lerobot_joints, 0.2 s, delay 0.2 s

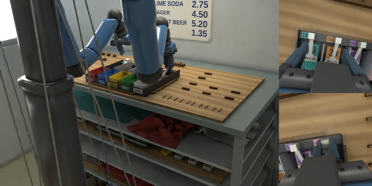R joints -25 20 98 -9 -100 22, 568 -23 71, 34 0 -94, 0 -100 0, 19. L joints -2 10 120 0 -105 1, 537 201 113, 41 -1 -91, -1 -100 0, 94. Torso joints 689. Base. Camera -612 -753 514, 72 57 -39, 60 -80 -5
{"right_j1.pos": -25.0, "right_j2.pos": 19.9, "right_j3.pos": 98.3, "right_j4.pos": -8.5, "right_j5.pos": -100.0, "right_j6.pos": 22.2, "right_grip.pos": 20, "left_j1.pos": -1.9, "left_j2.pos": 9.6, "left_j3.pos": 120.1, "left_j4.pos": -0.2, "left_j5.pos": -105.3, "left_j6.pos": 1.0, "left_grip.pos": 100, "t1.pos": 688.7, "forward.pos": 0.0, "left.pos": 0.0, "turn_left.pos": 0.0}

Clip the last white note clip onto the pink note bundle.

{"right_j1.pos": -25.0, "right_j2.pos": 19.3, "right_j3.pos": 96.9, "right_j4.pos": -8.5, "right_j5.pos": -98.2, "right_j6.pos": 22.5, "right_grip.pos": 0, "left_j1.pos": -1.9, "left_j2.pos": 9.7, "left_j3.pos": 120.0, "left_j4.pos": -0.2, "left_j5.pos": -105.3, "left_j6.pos": 1.0, "left_grip.pos": 100, "t1.pos": 688.7, "forward.pos": 0.0, "left.pos": 0.0, "turn_left.pos": 0.0}
